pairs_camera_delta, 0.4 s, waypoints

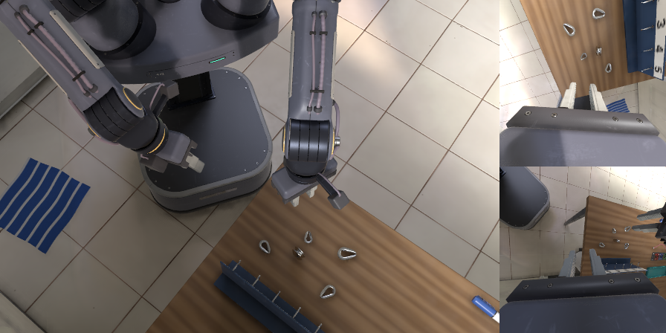R -113 -6 976, 43 34 84, 82 24 -52, 26. L 101 56 1000, 4 44 90, -85 48 -19, 26. Camera 1105, -1 -40 -92

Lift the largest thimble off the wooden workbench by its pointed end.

R: position x=+38 y=+22 z=+7 rotation rx=+5.0 ry=+20.4 rz=+15.1 | L: position x=+2 y=+90 z=+28 rotation rx=-2.3 ry=-2.3 rz=-7.5
